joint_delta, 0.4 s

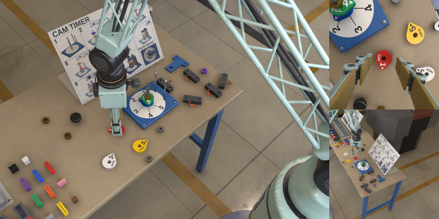R joints -18 43 118 0 18 -33, 663 210 856, 0 0 -100, -79 62 0, 62. Torso joints 155. Camera 85 585 1860, 41 -43 -80, -68 -73 5

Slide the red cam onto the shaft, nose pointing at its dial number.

R501523501501475498500
